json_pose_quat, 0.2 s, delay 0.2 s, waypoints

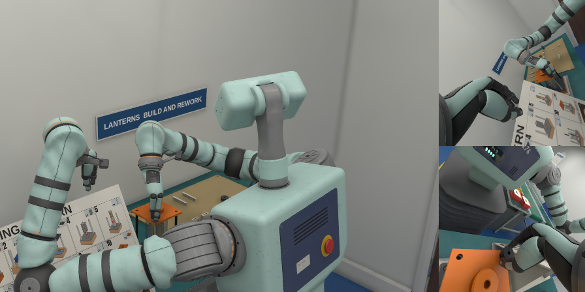R 406 3 173, 0 1 -100, -73 68 1, 12, tips 12 21 104, 12 55 105, 5 38 53. L 426 200 324, 10 -14 -98, -58 80 -17, 9, tips 13 -29 105, 18 -50 105, 4 -50 106. Base. Camera -573 1013 957, 57 -73 -39, -78 -63 5
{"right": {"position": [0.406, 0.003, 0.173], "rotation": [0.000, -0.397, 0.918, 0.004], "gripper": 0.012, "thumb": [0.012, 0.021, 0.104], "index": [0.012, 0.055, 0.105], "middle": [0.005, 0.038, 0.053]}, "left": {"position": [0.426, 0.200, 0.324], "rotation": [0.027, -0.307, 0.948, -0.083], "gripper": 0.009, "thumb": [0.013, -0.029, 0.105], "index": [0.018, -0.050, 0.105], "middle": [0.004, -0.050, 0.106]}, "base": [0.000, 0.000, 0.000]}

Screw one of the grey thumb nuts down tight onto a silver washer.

{"right": {"position": [0.407, 0.003, 0.173], "rotation": [0.003, 0.038, 0.999, 0.002], "gripper": 0.000, "thumb": [0.014, 0.030, 0.103], "index": [0.014, 0.046, 0.103]}, "left": {"position": [0.426, 0.200, 0.323], "rotation": [0.025, -0.312, 0.946, -0.082], "gripper": 0.008}, "base": [0.000, 0.000, -0.001]}
